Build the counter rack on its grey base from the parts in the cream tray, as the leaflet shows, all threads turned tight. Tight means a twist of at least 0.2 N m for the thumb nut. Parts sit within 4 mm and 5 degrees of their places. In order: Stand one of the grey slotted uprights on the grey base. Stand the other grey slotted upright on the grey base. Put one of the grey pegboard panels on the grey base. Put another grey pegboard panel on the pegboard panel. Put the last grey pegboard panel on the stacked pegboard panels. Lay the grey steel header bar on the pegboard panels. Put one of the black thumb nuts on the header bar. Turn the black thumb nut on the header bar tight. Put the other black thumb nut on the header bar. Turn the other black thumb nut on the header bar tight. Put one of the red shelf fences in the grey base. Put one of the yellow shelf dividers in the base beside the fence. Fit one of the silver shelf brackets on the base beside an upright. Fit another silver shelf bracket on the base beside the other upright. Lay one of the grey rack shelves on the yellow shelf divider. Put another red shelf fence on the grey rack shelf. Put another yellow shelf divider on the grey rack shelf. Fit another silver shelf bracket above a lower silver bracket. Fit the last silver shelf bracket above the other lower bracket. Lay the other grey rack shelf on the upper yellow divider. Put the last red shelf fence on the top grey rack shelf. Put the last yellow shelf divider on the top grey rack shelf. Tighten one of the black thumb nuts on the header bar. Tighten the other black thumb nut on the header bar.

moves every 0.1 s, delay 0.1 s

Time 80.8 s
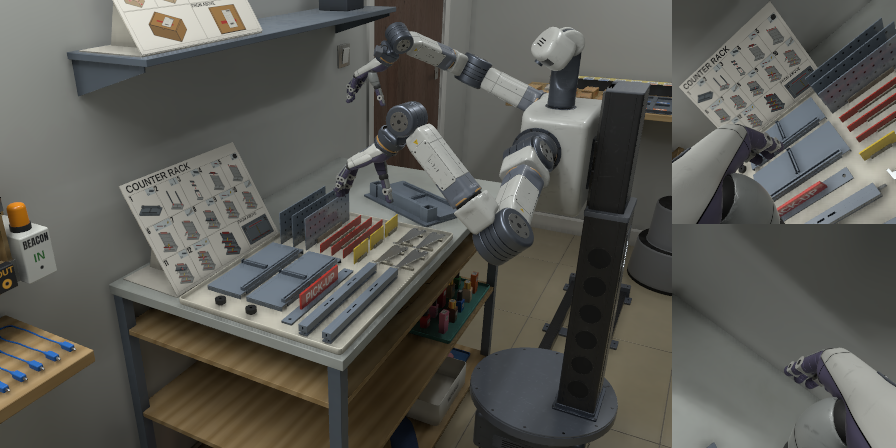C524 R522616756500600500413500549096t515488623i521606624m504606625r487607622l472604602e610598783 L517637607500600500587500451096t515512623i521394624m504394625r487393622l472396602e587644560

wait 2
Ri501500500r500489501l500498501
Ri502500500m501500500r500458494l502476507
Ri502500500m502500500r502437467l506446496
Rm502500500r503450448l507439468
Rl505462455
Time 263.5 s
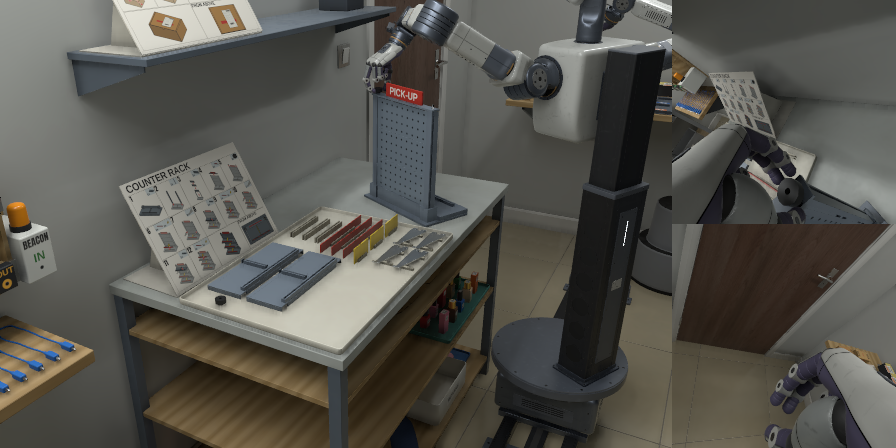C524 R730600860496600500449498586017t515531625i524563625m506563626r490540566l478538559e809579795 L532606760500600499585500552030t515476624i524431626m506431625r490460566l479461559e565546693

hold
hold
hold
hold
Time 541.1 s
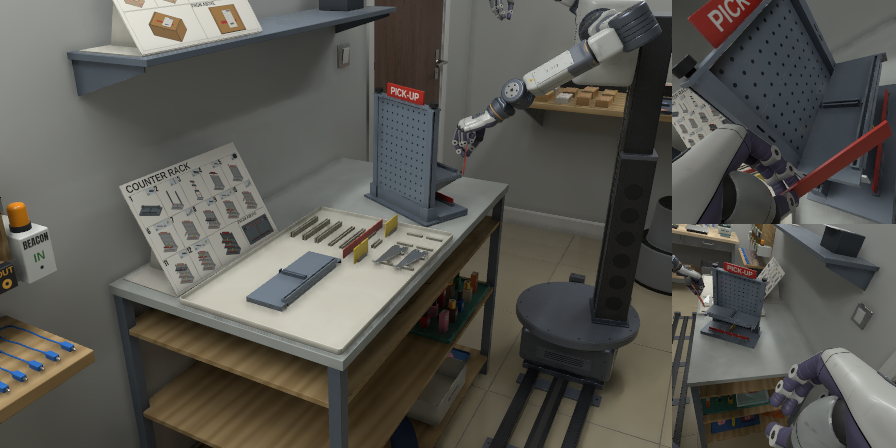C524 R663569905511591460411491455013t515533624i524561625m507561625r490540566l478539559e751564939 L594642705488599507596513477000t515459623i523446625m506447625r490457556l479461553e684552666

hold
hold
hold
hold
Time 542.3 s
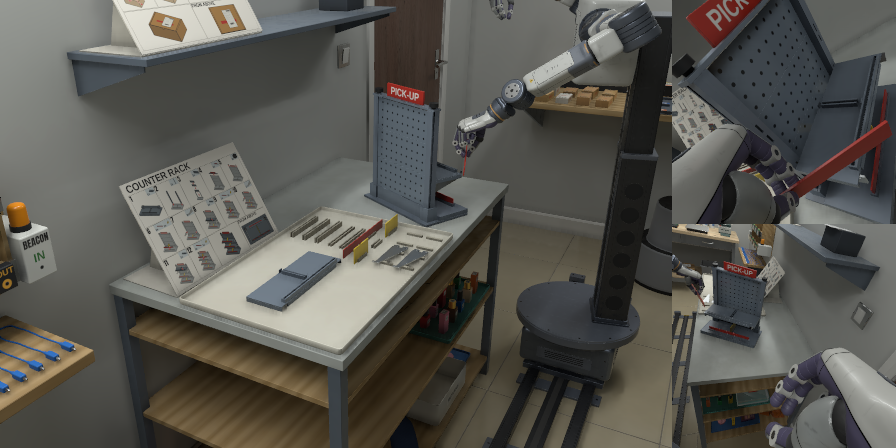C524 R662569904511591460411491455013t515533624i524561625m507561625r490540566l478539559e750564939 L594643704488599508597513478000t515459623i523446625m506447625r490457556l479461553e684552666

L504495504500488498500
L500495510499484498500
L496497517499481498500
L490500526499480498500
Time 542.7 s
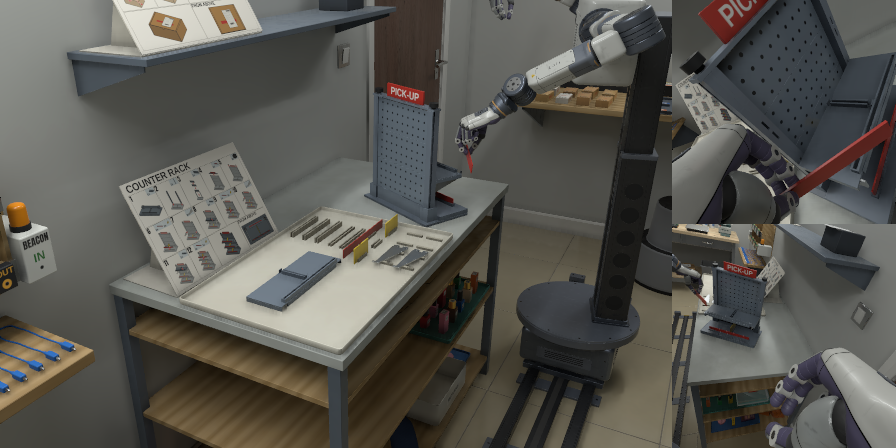C524 R662569904511591460411491455013t515533624i524561625m507561625r490540566l478539559e750564939 L595641706489599506599511492000t515459623i523446625m506447625r490457556l479461553e687555665

L486504532499480497500
L481506539498481497500
L478509543498481497500
L475510547497482497500
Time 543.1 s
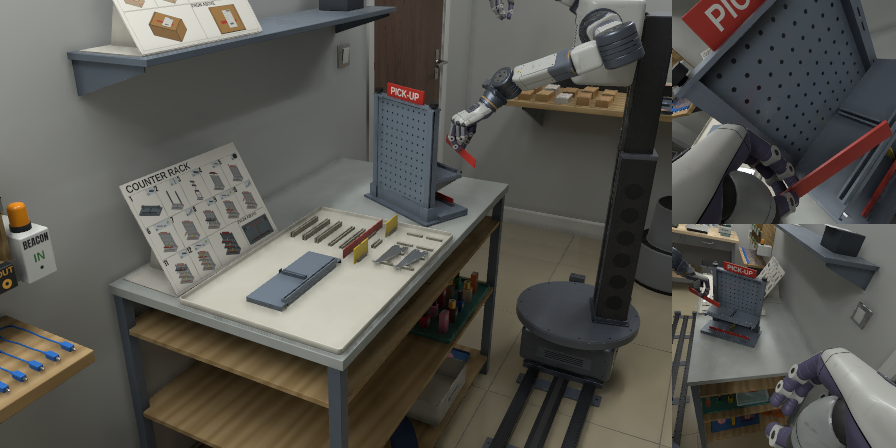C524 R663569904511591460411491455013t515533624i524561625m507561625r490540566l478539559e750564939 L590642717491600502598508519000t515459623i523446625m506447625r490457556l479461553e674565667

L475511547497483497500
L477511545497485497500
L479510540498487498500e453526537
L482509533498490499500
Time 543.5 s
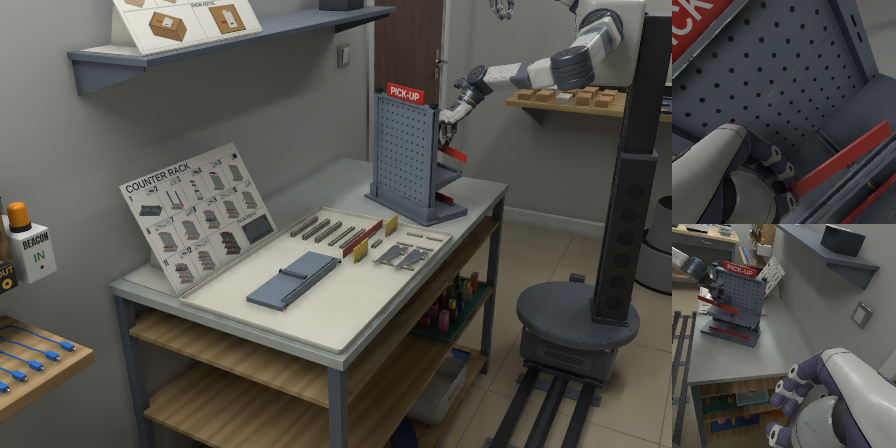C524 R662569904511591461411491455013t515533624i524561625m507561625r490540566l478539559e750564939 L581646735495600497591505541000t515459623i523446625m506447625r490457556l479461553e651580679

L486509526498493499500
L490510518499495499500
L493510511
L496509505500498500500
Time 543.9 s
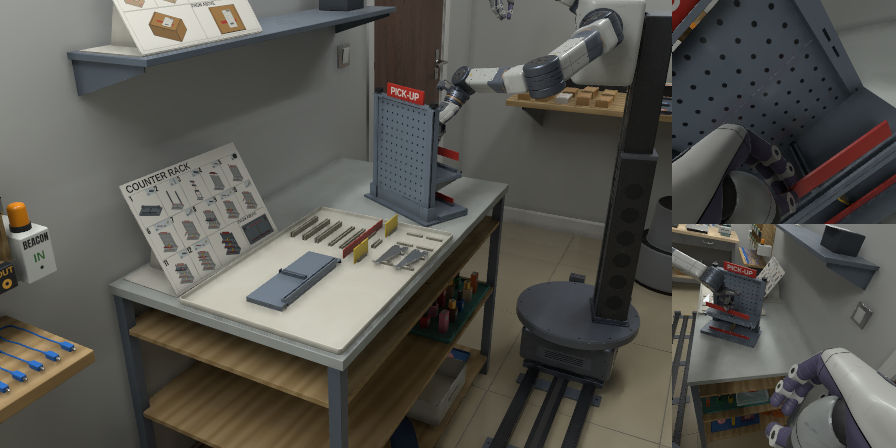C524 R662569904511591460411491455013t515533624i524561625m507561625r490540566l478539559e751564939 L575650747498600495586505551000t515459623i523446625m506447625r490457556l479461553e639587691

L499507502
hold
hold
hold
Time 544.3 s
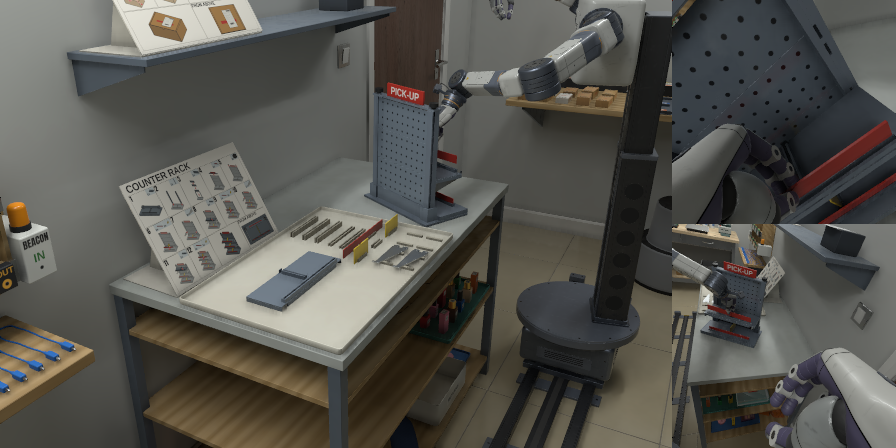C524 R662569904511591460411491455013t515533624i524561625m507561625r490540566l478539559e751564939 L574652748498600494585505552000t515459623i523446625m506447625r490457556l479461553e637589693

L500500500
L500501500
L500503501
L500504501
L500504500
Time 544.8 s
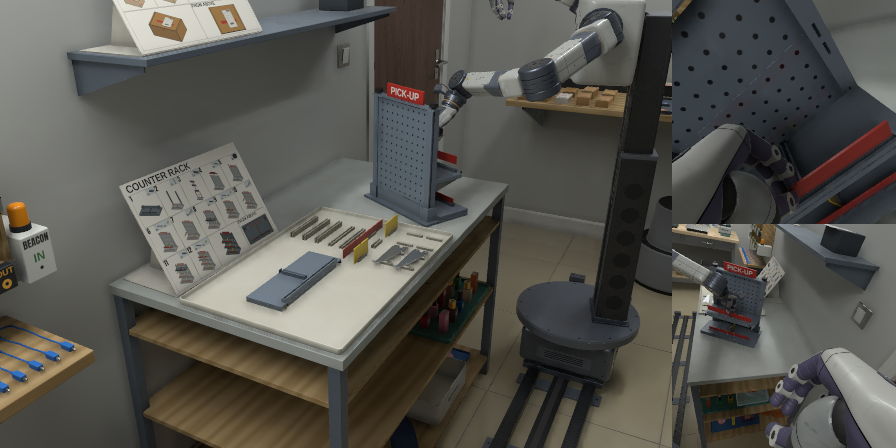C524 R662569904511591460411491455013t515533624i524561625m507561625r490540566l478539559e751564939 L574653748498600494585505552000t515459623i523446625m506447625r490457556l479461553e637589693

L500504500
L500505500
L500505501500500501500
L500504500500500502500
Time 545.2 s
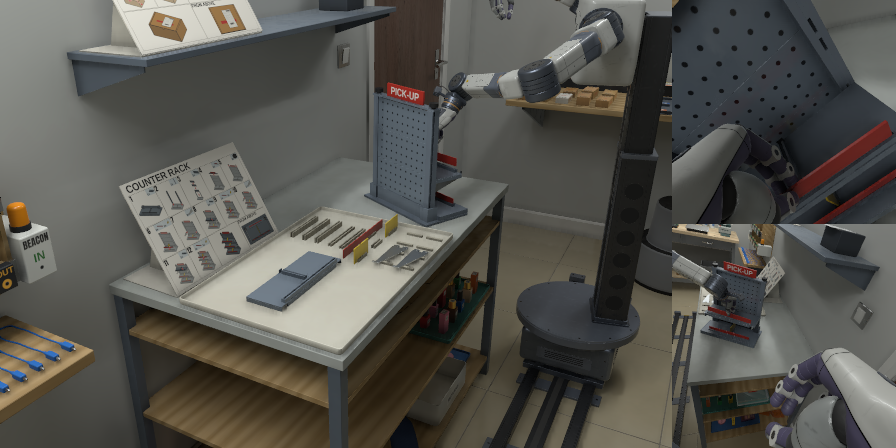C524 R662569904511591460411491455013t515533624i524561625m507561625r490540566l478539559e751564939 L574655748498600494585505552000t515459623i523446625m506447625r490457556l479461553e637589693

L500502500501500502500
L500502499
L500502499501500501500
L500503499501500501500
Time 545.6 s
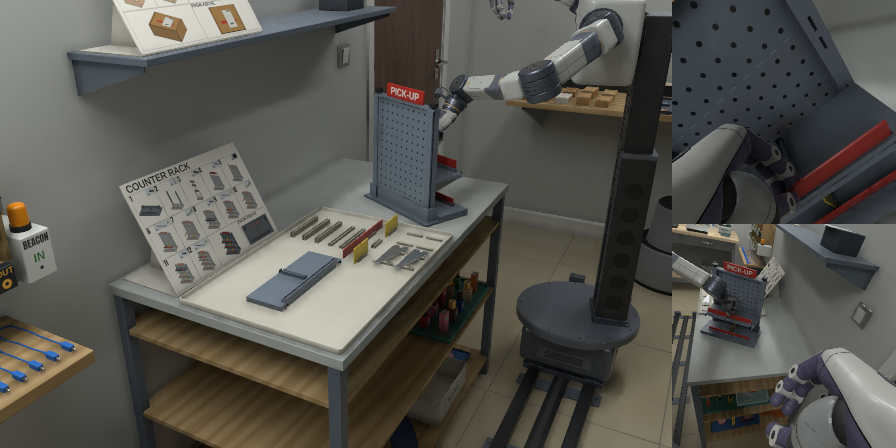C524 R662569904511591460411491455013t515533624i524561625m507561625r490540566l478539559e751564939 L573656748495600495585506552000t515459623i523446625m506447625r490457556l479461553e638590693

L500503500501500501500
L500504500
L500505500
L500506500
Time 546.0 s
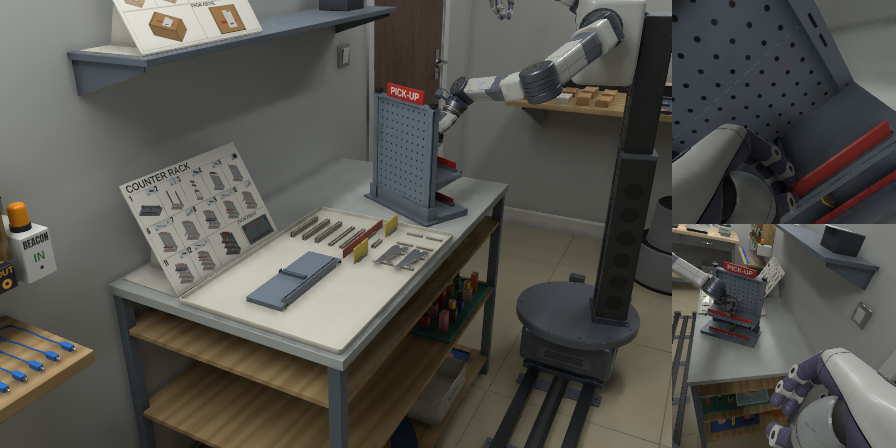C524 R662569904511591460411491455013t515533624i524561625m507561625r490540566l478539559e751564939 L573657748494600496585507552000t515459623i523446625m506447625r490457556l479461553e638590693

hold
hold
hold
Lt501491497i499504499m500505498
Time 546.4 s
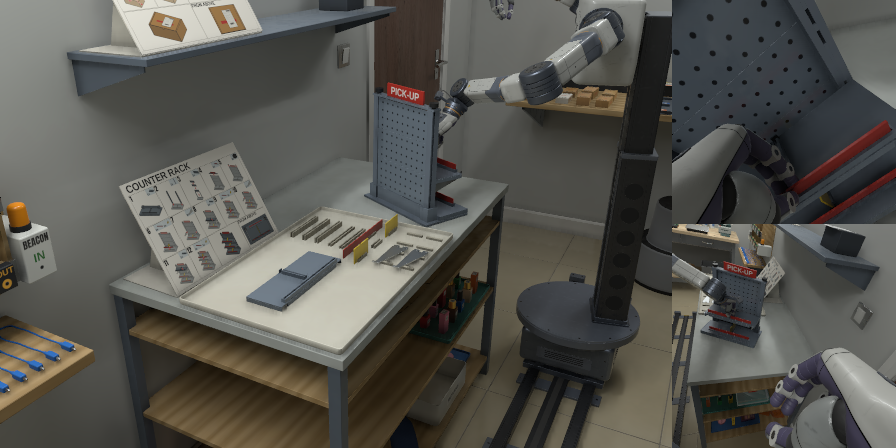C524 R663569904511591460411491455013t515533624i524561625m507561625r490540566l478539559e751564939 L573658748494600496585507552000t515459623i523446625m506447625r490457556l479461553e638591693

Lt499500500i500501500m500501500
Lt500502500i500498500m500498500
Lt500504500i500496500m500496500
hold
hold
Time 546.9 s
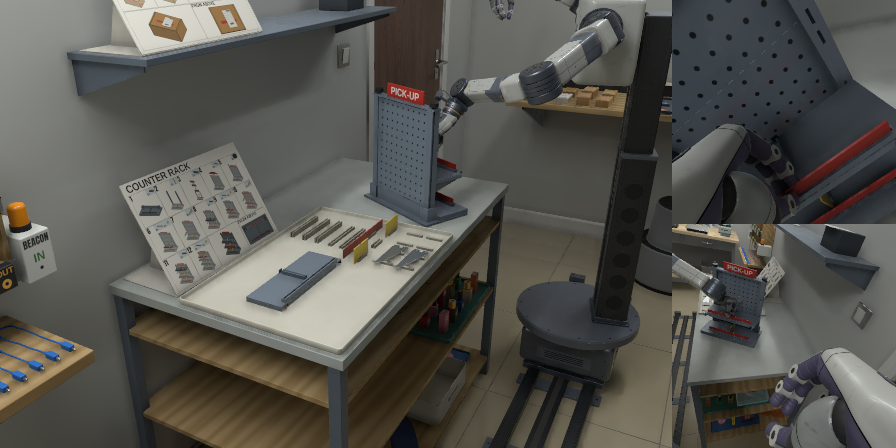C524 R662569904511591460411491455013t515533624i524561625m507561625r490540566l478539559e751564939 L573659748494600496585507552004t515463624i523443625m506444625r490457556l479461553e638591693

Lt500502500i500498500m500497500r500502503l500500502
hold
Lr500502503
Lt500501500r500502503l500500502
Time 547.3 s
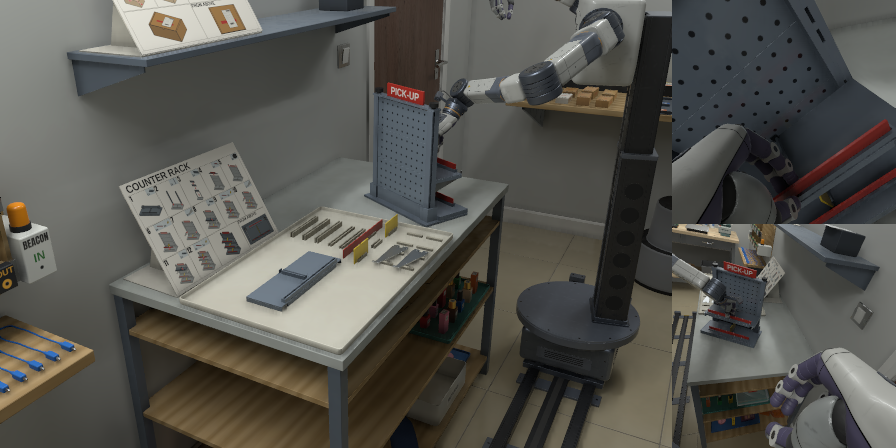C524 R662569904511591460411491455013t515533624i524561625m507561625r490540566l478539559e751564939 L573659748494600496585507552009t515465624i523441625m506441625r490459558l479461555e638591693

Li501499500r500502503
Lr500502503
Lm500499500r500500502l501500502
Lt500503500i500498500m500497500r500500502
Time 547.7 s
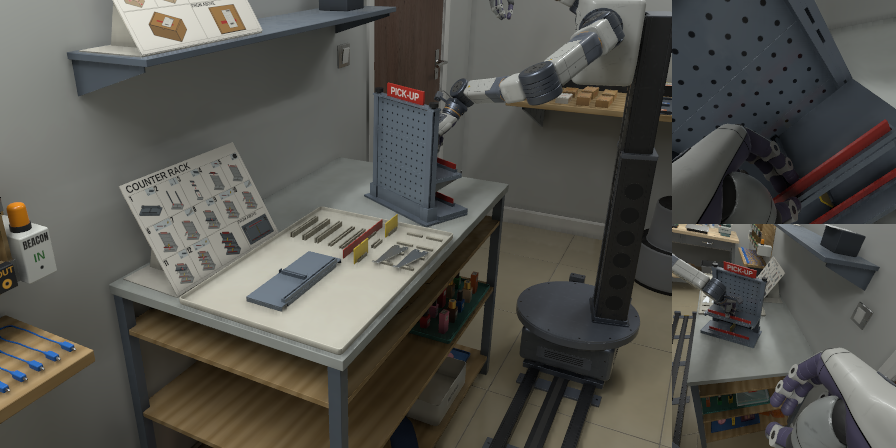C524 R662569904511591460411491455013t515533624i524561625m507561625r490540566l478539559e751564939 L573658748494600496585507552011t515466624i524440625m506440625r490461563l478461557e638591693

L500497500
L500494500r500500502l500500501
L500488500l500500501
L501482500r500499501
L502474500500501500500r500499501e500486494
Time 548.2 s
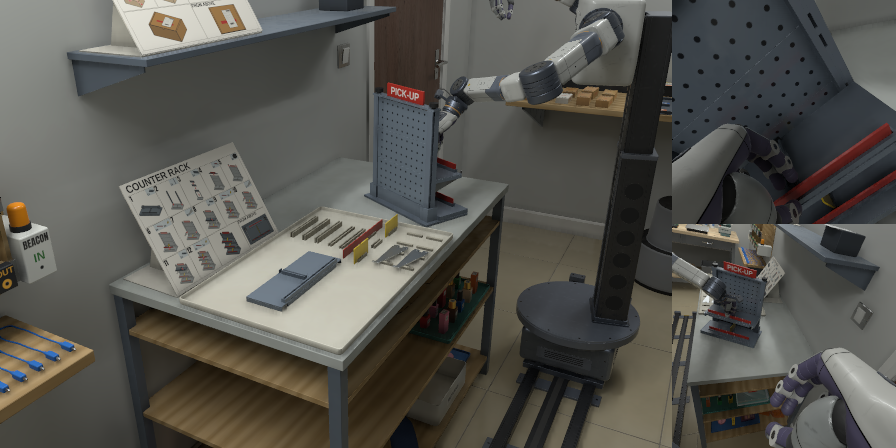C524 R662569904511591460411491455013t515533624i524561625m507561625r490540566l478539559e751564939 L573656748494600496585507552016t514468624i524438625m506437625r490461565l479461559e638590692

L504468499500502501500
L506460496499503501500
L508453495499504501500
L509448492499505502500
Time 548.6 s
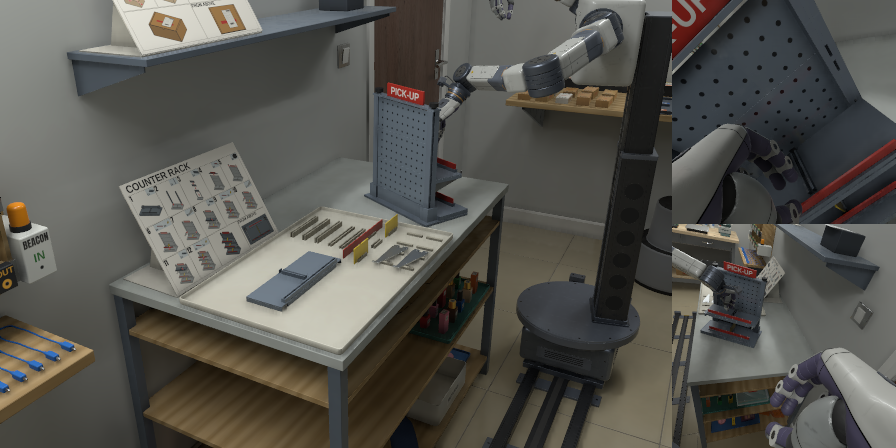C524 R662569904511591460411491455013t515533624i524561625m507561625r490540566l478539559e750564939 L575644748493600496586508550016t514468624i524438625m506437625r490460566l479461559e639585689

L510445491499506502500
L511444489499507502500
L510443488498508502500
L508446485497510502500
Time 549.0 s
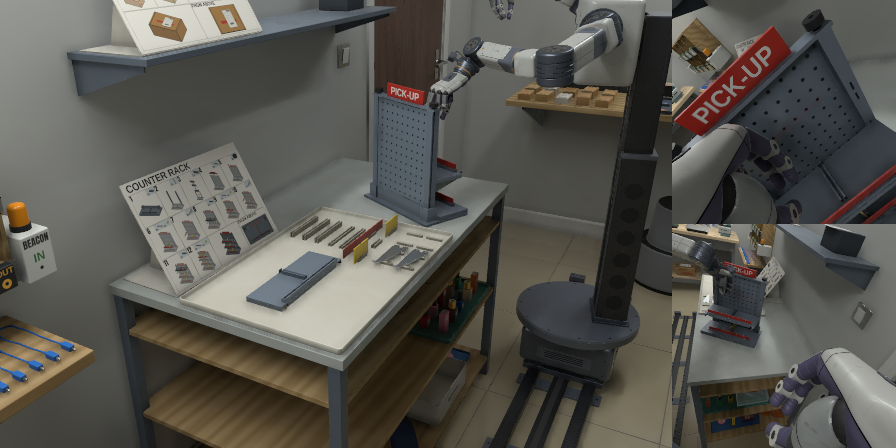C524 R662569904511591460411491455013t515533624i524561625m507561625r490540566l478539559e750564939 L578623744490599495590511543016t514468624i524438625m506437625r490460566l479461559e645577683

L506449483495512502500
L503459482495513502500
L501468484495513502500
L499480487496510502500
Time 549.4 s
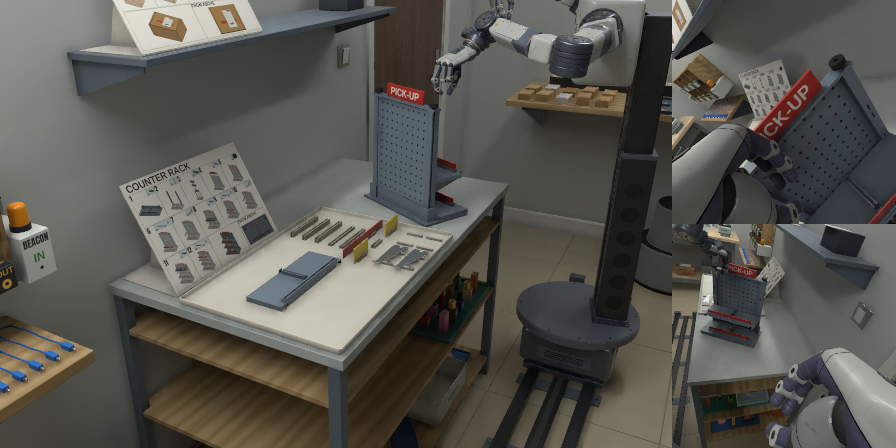C524 R662569904511591460411491455013t515533624i524561625m507561625r490540566l478539559e750564939 L581603738486599492595516528016t514468624i524438625m506437625r490460566l479461559e652570677

L499490492497507501500
hold
L499500499
hold
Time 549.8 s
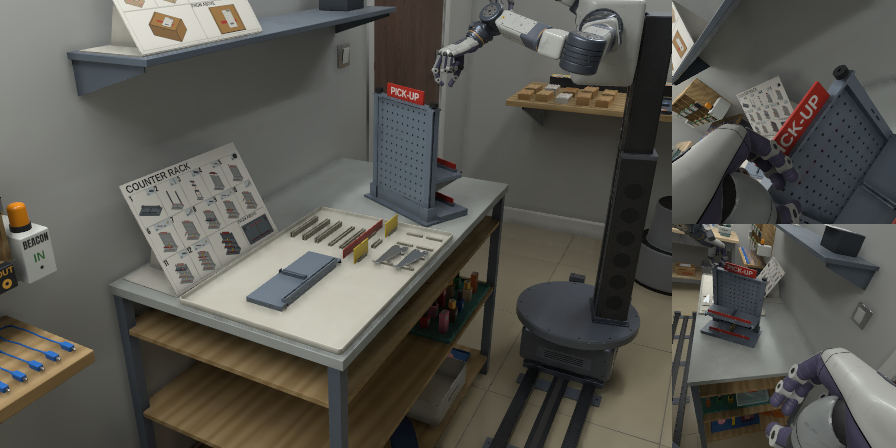C524 R662569904511591460411491455013t515533624i524561625m507561625r490540566l478539559e750564939 L581597734484598489597518517016t514468624i524438625m506437625r490460566l479461559e657568674

hold
L500500500
B500503501
B502512505
B506524510
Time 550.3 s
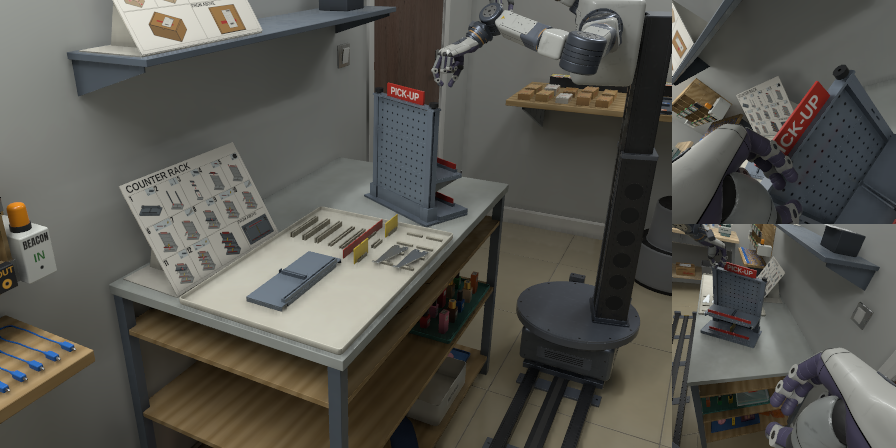C524 R662569904511591460411491455013t515533624i524561625m507561625r490540566l478539559e750564939 L581597734484598489597518517016t514468624i524438625m506437625r490460566l479461559e657568673

B509537515
B512548519
B515556523
B517560525
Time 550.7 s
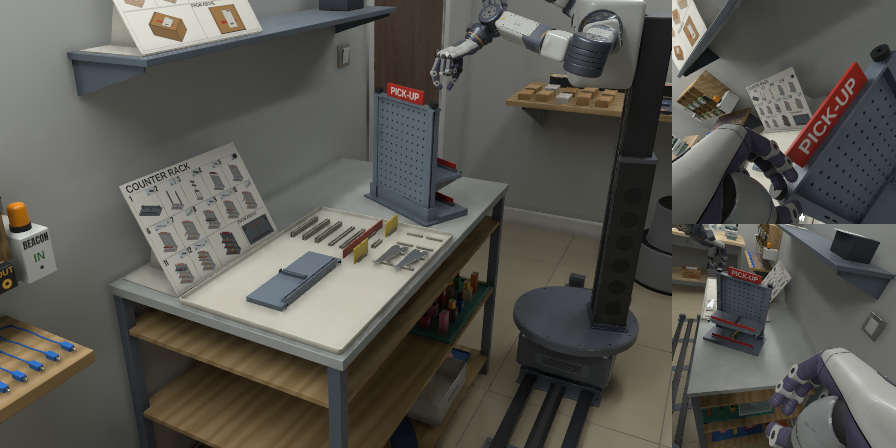C524 R651569889512591460413491452013t515533624i524561625m507561625r490540566l478539559e737564927 L576597716484598488596519521016t514468624i524438625m506437625r490460566l479461559e655568658

B518562525
B519560525
B519555523
B518549521
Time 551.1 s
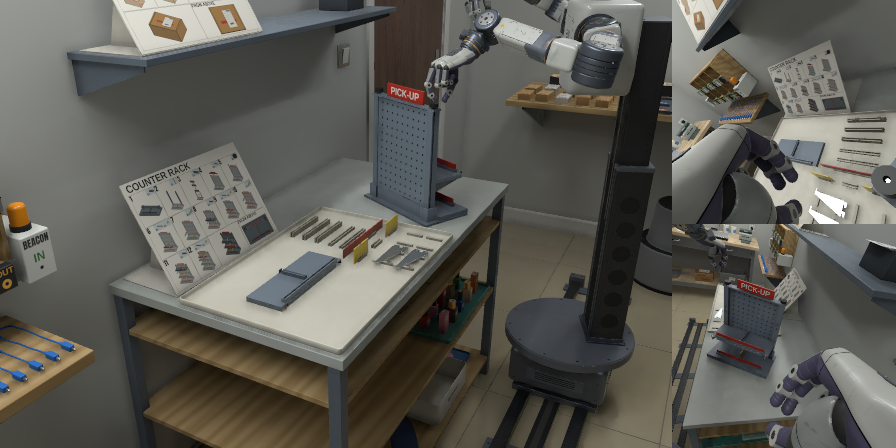C524 R630569859516591462417491445013t515533624i524561625m507561625r490540566l478539559e713564904 L568597680485598487594518528016t514468624i524438625m506437625r490460566l479461559e651568630

B515540517
B511528512
B507516507
hold
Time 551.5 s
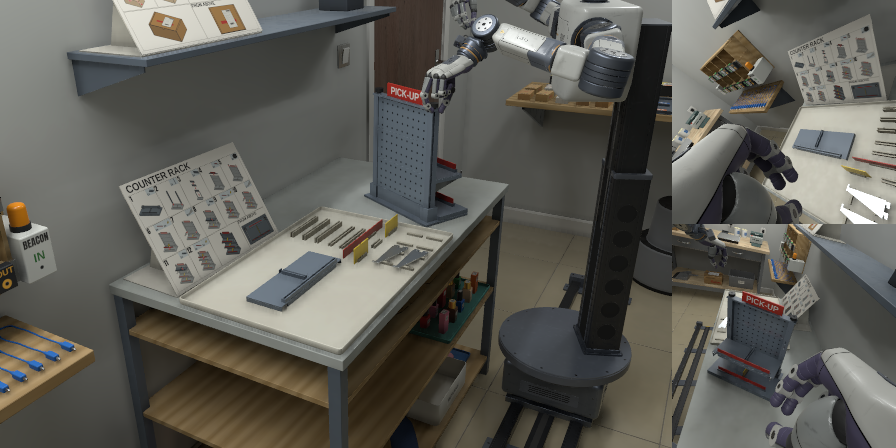C524 R615569837518591463420492441013t515533624i524561625m507561625r490540566l478539559e696564888 L562598656486598487593518533016t514468624i524438625m506437625r490460566l479461559e649568610

hold
hold
hold
hold
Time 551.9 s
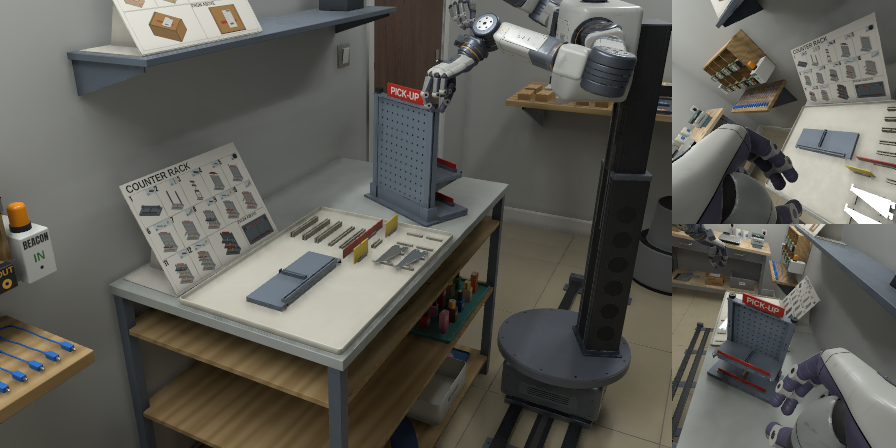C524 R615569838518591463420491441013t515533624i524561625m507561625r490540566l478539559e695564886 L563597656486598486592518534016t514468624i524438625m506437625r490460566l479461559e649568609

hold
hold
hold
hold
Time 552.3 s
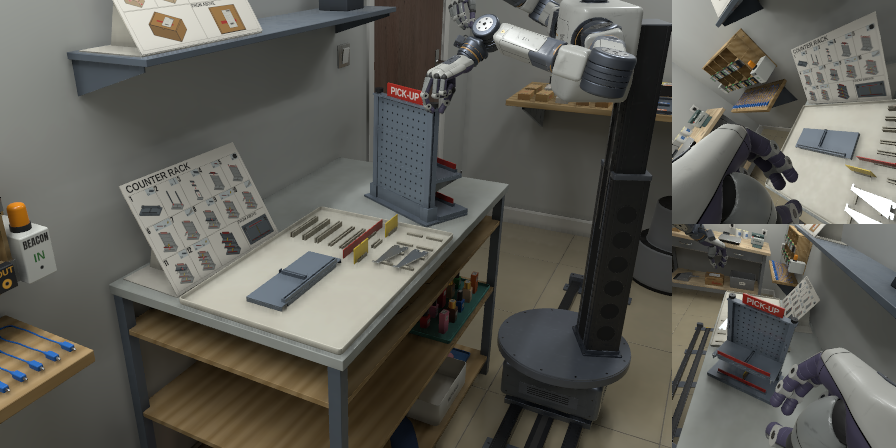C524 R614569836518591463420491441013t515533624i524561625m507561625r490540566l478539559e695564886 L563598655486598487592518534016t514468624i524438625m506437625r490460566l479461559e649568609

hold
hold
L498502497499502500500
L497503495498504500500
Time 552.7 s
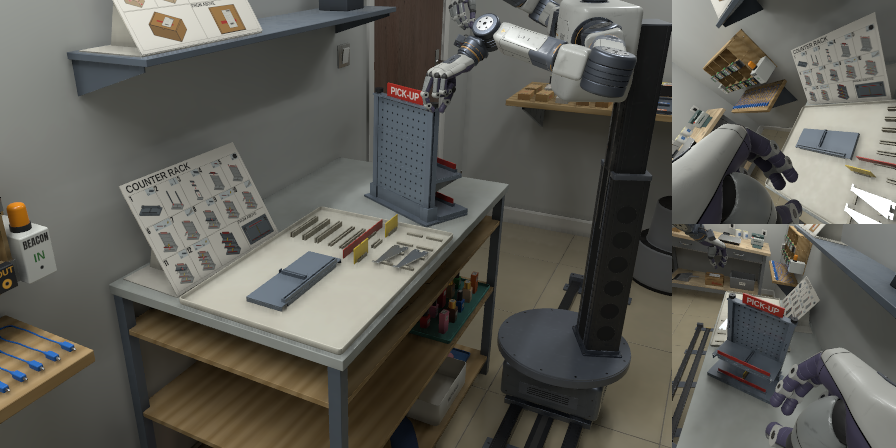C524 R614569837518591463420491441013t515533624i524561625m507561625r490540566l478539559e695564886 L563597655486598486592518534016t514468624i524438625m506437625r490460566l479461559e649568609

L494508491496508500500
L490515488494511500500
L485526485492515499500
L480535485491517499500
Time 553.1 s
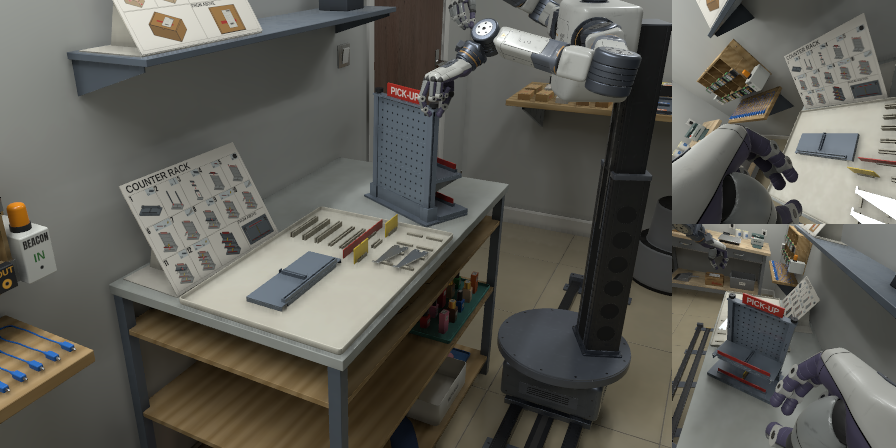C524 R614569837518591463420491441013t515533624i524561625m507561625r490540566l478539559e695564886 L560600652484597483595519524016t514468624i524438625m506437625r490460566l479461559e651568608

L476543486491517498500
L474548488491515498500
L473551491492515498500
L473552494493514498500
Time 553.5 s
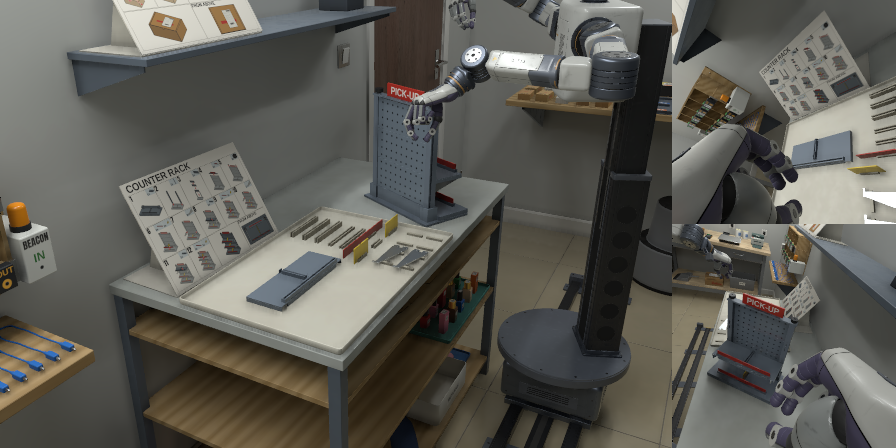C524 R614569837518591463420491441013t515533624i524561625m507561625r490540566l478539559e695564886 L552616646483595475598518500016t514468624i524438625m506437625r490460566l479461559e651571608

L472552495493513498500
L471553496493512498500
L471553497493512498500e473518514
L471553499494511498500
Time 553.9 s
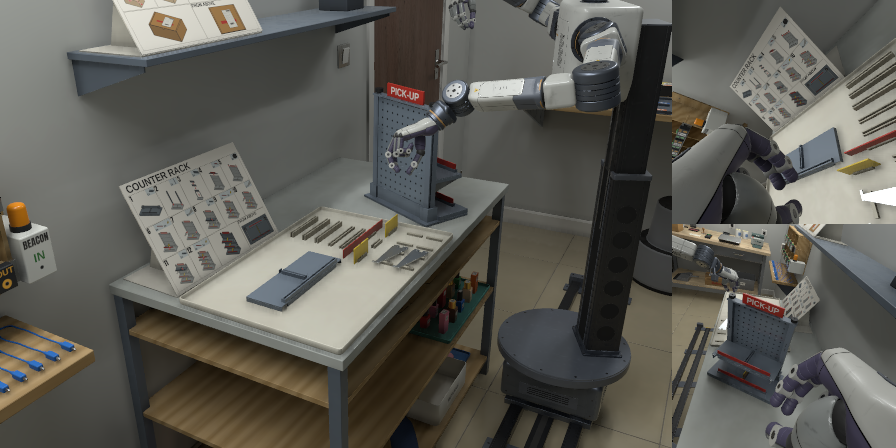C524 R614569837518591463420491441013t515533624i524561625m507561625r490540566l478539559e695564886 L541636643481593469597514480016t514468624i524438625m506437625r490460566l479461559e643577612

L470551500494511498500
L471552501494510498500
L471549501494510498500
L473545502495509498500
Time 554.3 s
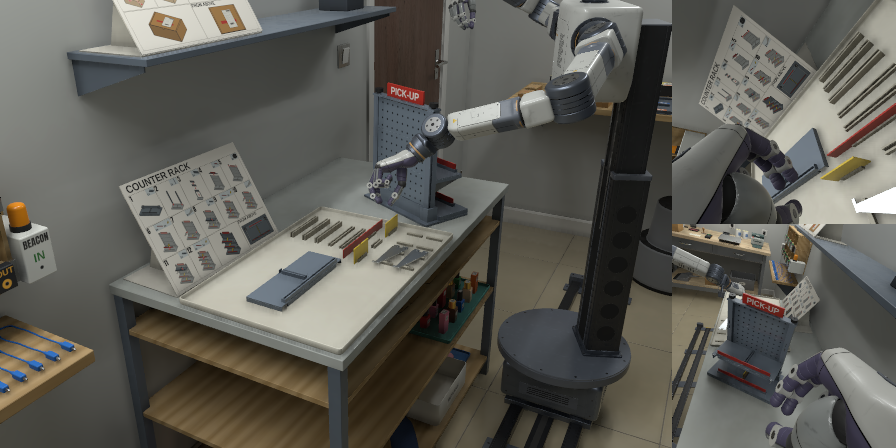C524 R614569837518591463420491441013t515533624i524561625m507561625r490540566l478539559e695564886 L529657643479591464593508465016t514468624i524438625m506437625r490460566l479461559e632586619

L476540502496508498500
L479535502496507498500
L483527502497505499500
L487520502498504499500
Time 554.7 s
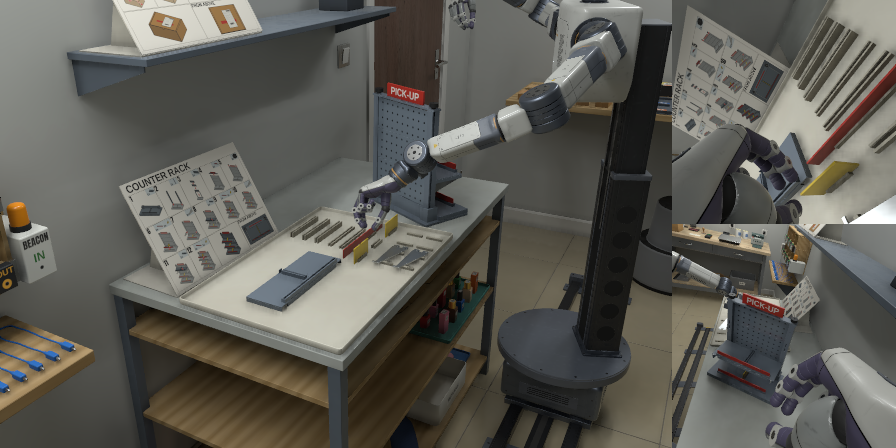C524 R614569837518591463420491441013t515533624i524561625m507561625r490540566l478539559e695564886 L519674643478589461589502454016t514468624i524438625m506437625r490460566l479461559e621593630

L492514501
L494507500499502500500e492500509
L497503500
hold
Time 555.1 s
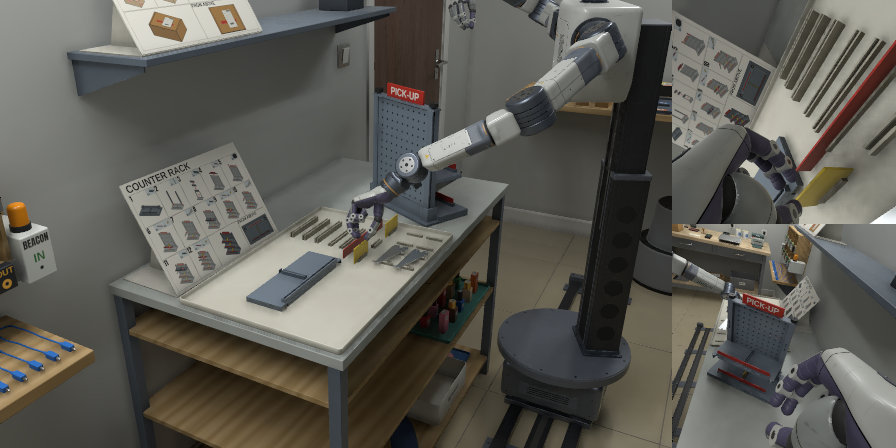C524 R614569837518591463420491441013t515533624i524561625m507561625r490540566l478539559e695564886 L515680644477588460587500451016t514468624i524438625m506437625r490460566l479461559e617596636

hold
hold
L501503500
L501507500
L500512500
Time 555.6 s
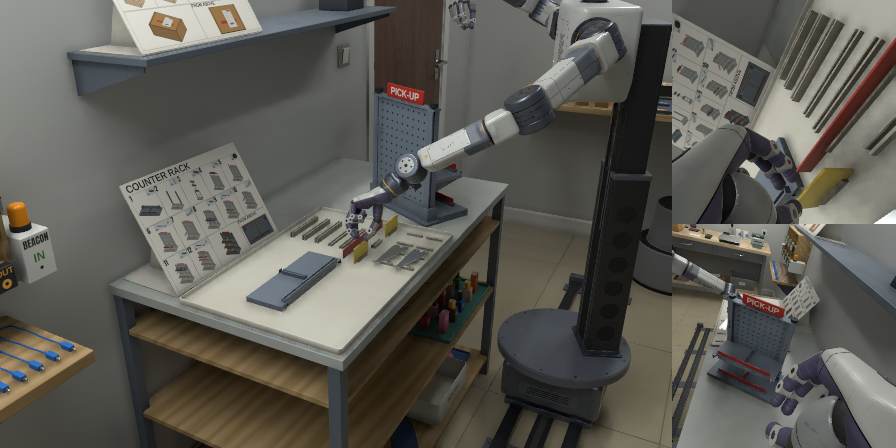C524 R614569837518591463420491441013t515533624i524561625m507561625r490540566l478539559e695564886 L515680644476588459587500450016t514468624i524438625m506437625r490460566l479461559e616595636

L500513500
L500514501
L500512500
L500509500
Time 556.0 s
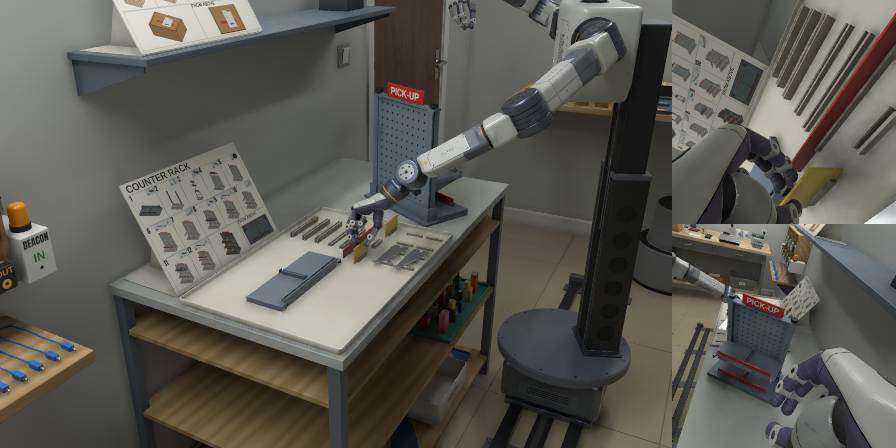C524 R614569837518591463420491441013t515533624i524561625m507561625r490540566l478539559e695564886 L515685644476588460587500450016t514468624i524438625m506437625r490460566l479461559e615598639

L500506500
hold
hold
hold
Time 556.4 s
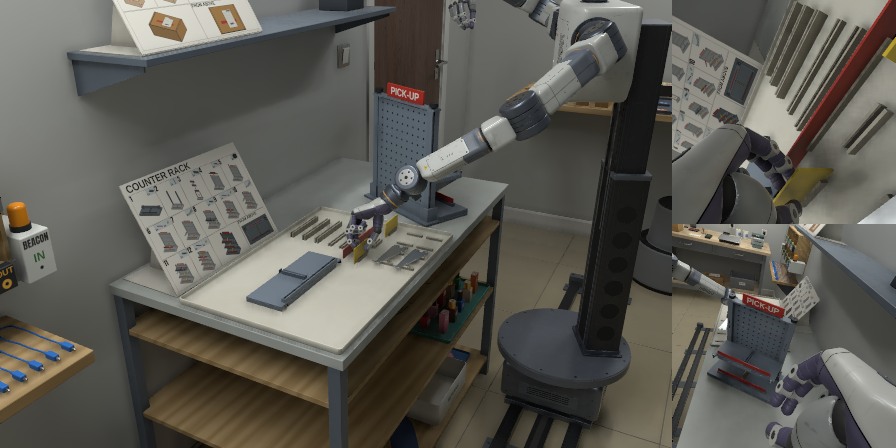C524 R614569837518591463420491441013t515533624i524561625m507561625r490540566l478539559e695564886 L515688644476588460587500450016t514468624i524438625m506437625r490460566l479461559e615600640

Lt501497500i500504500m500504500
Lt501497500
Lt500497501i500504500m500504500
Lt500498501i500504500m500504500
Lt500497500i500504500m500504500
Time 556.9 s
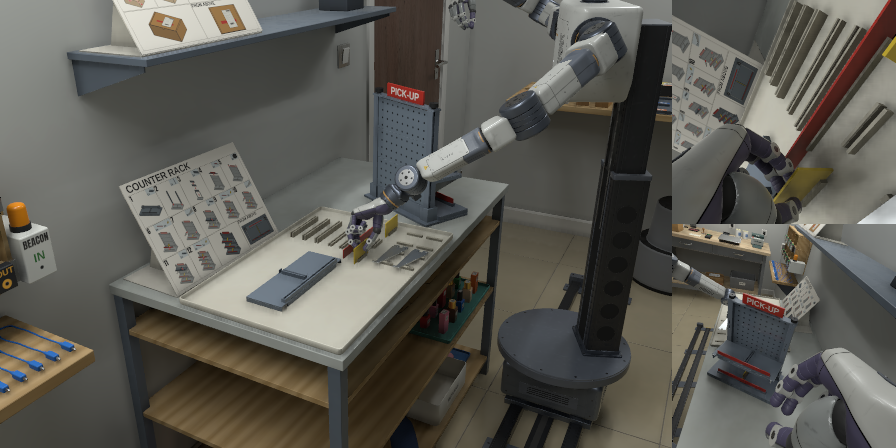C524 R614569837518591463420491441013t515533624i524561625m507561625r490540566l478539559e695564886 L515688644476588459587500450009t515466624i524442625m506441625r490460566l479461559e615600640

Lt500495500i500505500m500504500
Lt500495500i500505500m500505500
Lt500496500m500505500
Lt500496498i499502499m500501499
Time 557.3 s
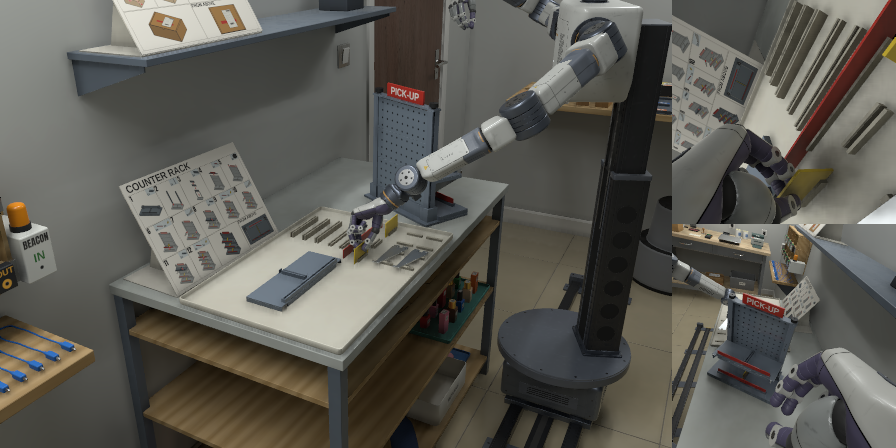C524 R614569837518591463420491441013t515533624i524561625m507561625r490540566l478539559e695564886 L515688644476588460587500450001t515462625i524446626m506446625r490460566l479461559e615600640

Lt501488495i498505497m499503497r500499498l500499498
Lt502481492i497508496m499506496r500500497l501500497
Lt502481493i498510496m499508496r500500497l501499497
Lt502483493i498510496r500500497l501499498
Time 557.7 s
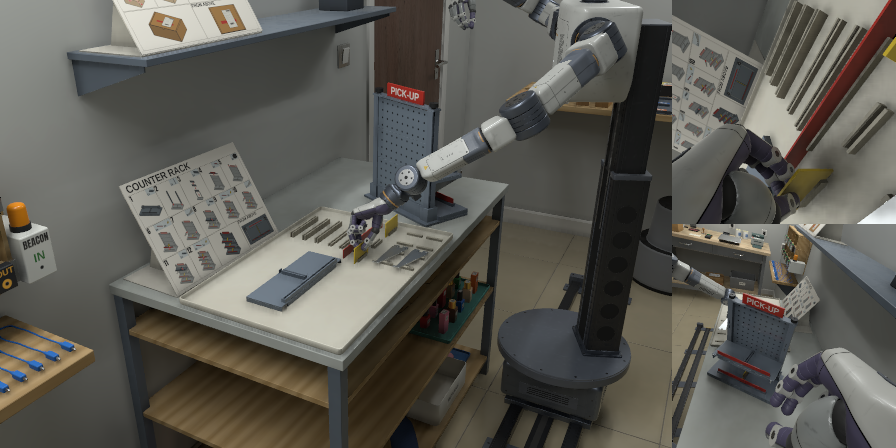C524 R614569837518591463420491441013t515533624i524561625m507561625r490540566l478539559e695564886 L515688644476588459587500450000t515460624i524447625m506447625r490460564l479461557e615600640

L500500500r500500497l500500498
Lr500500497l500500498
Lr500500497l500500498
hold
Lr500499498l500499498
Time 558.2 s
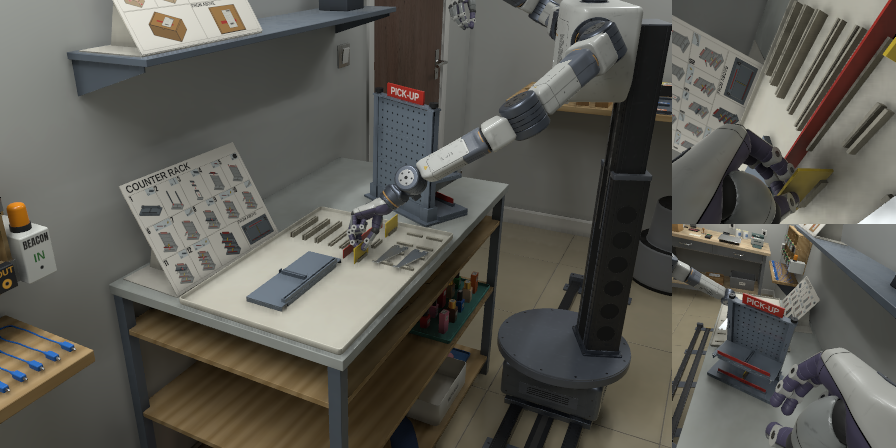C524 R614569837518591463420491441013t515533624i524561625m507561625r490540566l478539559e695564886 L515688644476588460587500450000t515460624i524447625m506447625r490460559l479460553e615600640

L500499500
L500496500
L500491500r499499498l500499499
L500486499
L500486500
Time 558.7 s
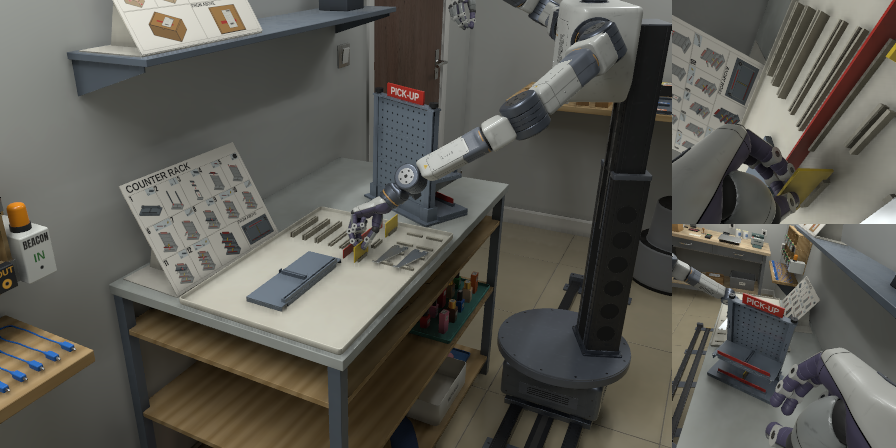C524 R614569837518591463420491441013t515533624i524561625m507561625r490540566l478539559e695564886 L515686644476588459587500450000t515460624i524447625m506447625r490459557l478459552e615599639

L500488500r500498499
L500493501
L500497500
hold
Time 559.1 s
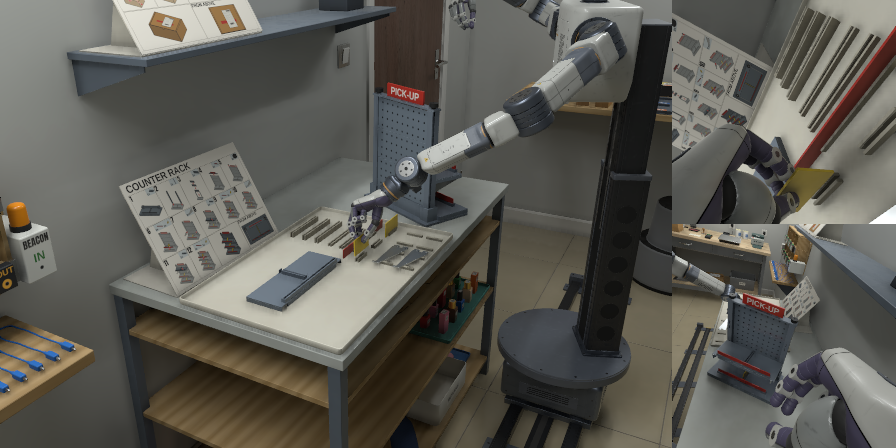C524 R614569837518591463420491441013t515533624i524561625m507561625r490540566l478539559e695564886 L515682644476588459587500450000t515460624i524447625m506447625r490457556l478458551e616597637

hold
hold
Ll501501502
hold
hold
Ll501502501
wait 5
L503496502500501499500
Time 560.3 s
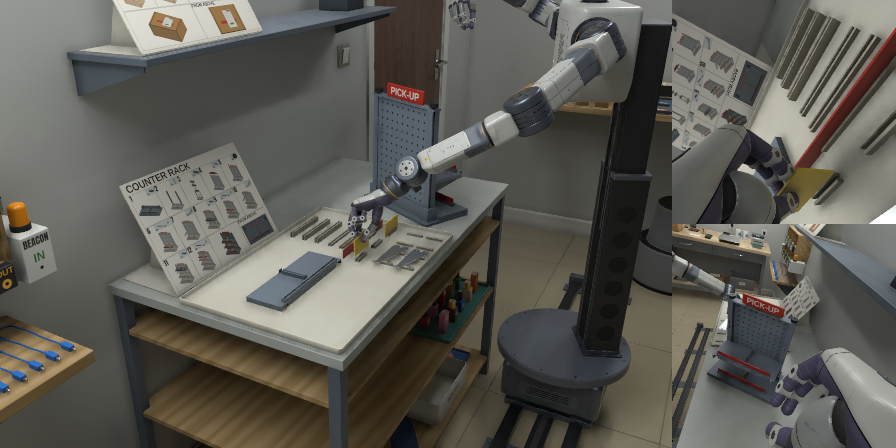C524 R614569837518591463420491441013t515533624i524561625m507561625r490540566l478539559e695564886 L515682644476588459587500450000t515460624i524447625m506447625r490457556l479461553e616597637

L508490504500502498500
L517479507501504497500
L525469511502507497500
L532461514502509496500
